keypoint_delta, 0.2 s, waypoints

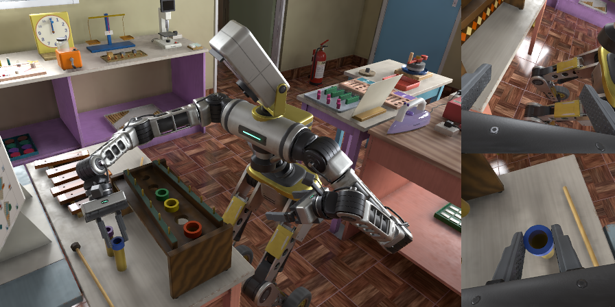R -278 731 705, 40 71 -58, -82 0 -57, 33. L 170 651 775, -61 52 60, 69 -3 73, 110. Base. Camera 1599, 2 53 85, 100 -4 0

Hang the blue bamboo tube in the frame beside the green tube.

R500468501492499495508499506 B500500500
